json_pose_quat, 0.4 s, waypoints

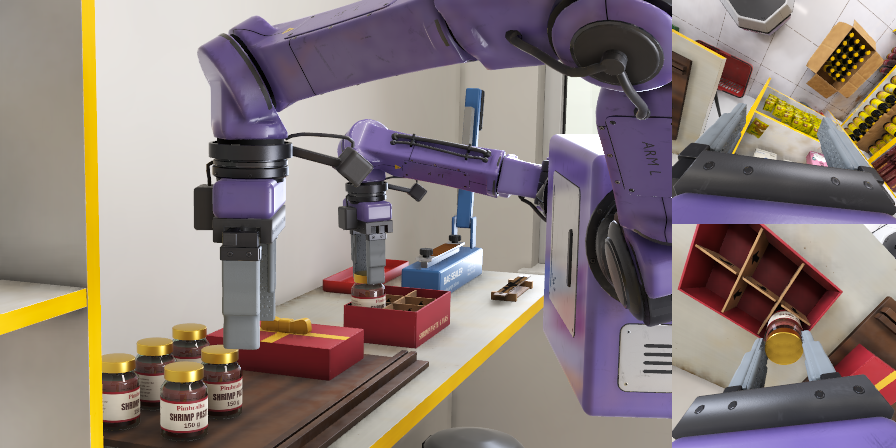R 358 -647 951, -4 -2 -100, -45 89 0, 46. L 427 252 1076, 0 0 -100, 0 100 0, 94. Base. Camera 294 1179 1290, 6 -99 -14, -100 -7 1
{"right": {"position": [0.358, -0.647, 0.951], "rotation": [0.020, 0.229, -0.973, 0.006], "gripper": 0.046}, "left": {"position": [0.427, 0.252, 1.076], "rotation": [0.000, 0.000, -1.000, 0.000], "gripper": 0.094}, "base": [0.000, 0.000, 0.000]}

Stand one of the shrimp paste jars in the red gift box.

{"right": {"position": [0.355, -0.649, 0.928], "rotation": [0.003, 0.230, -0.973, 0.002], "gripper": 0.036}, "left": {"position": [0.426, 0.252, 1.076]}}
